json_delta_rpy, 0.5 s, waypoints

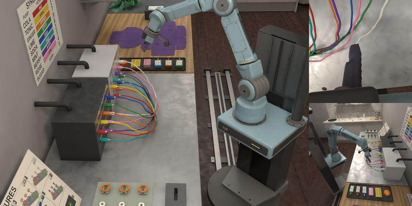R 274 -539 252, 29 -31 -91, -71 -70 1, 72. Base. Camera 1356 788 1128, -53 -62 -58, -74 67 -3

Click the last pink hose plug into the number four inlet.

{"arm": {"position": {"x": -22.9, "y": 23.4, "z": 13.4}, "rotation": {"roll": 0.5, "pitch": 0.1, "yaw": 0.5}}, "base": {"forward": -0.1, "left": -0.1, "turn_left": 0.0}}
